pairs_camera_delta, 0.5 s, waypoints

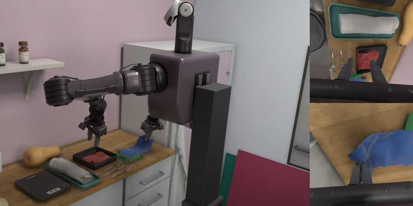R -47 214 2028, -24 84 48, -74 15 -65, 3. L -294 181 1614, -21 78 59, -72 -53 45, 40. Base. Camera 1708, 6 -96 -27

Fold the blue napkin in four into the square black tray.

R: position x=-18 y=-20 z=-26 rotation rx=+3.3 ry=+1.8 rz=-3.6 grip=+1 | L: position x=+0 y=+0 z=+0 rotation rx=+0.5 ry=+0.6 rz=-0.3 | base forward=+0 left=+0 turn_left=+0.0
